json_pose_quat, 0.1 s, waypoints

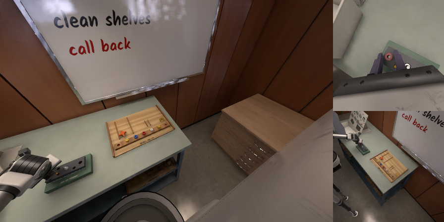R 665 351 86, 44 37 -82, 64 -77 0, 30. Base. Camera 243 -40 634, 65 -35 -68, -48 -88 0
{"arm": {"position": [0.665, 0.351, 0.086], "rotation": [0.103, -0.898, -0.321, -0.281], "gripper": 0.030}, "base": [0.000, 0.000, 0.000]}

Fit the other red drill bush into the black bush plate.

{"arm": {"position": [0.666, 0.335, 0.098], "rotation": [0.103, -0.899, -0.320, -0.281], "gripper": 0.035}}
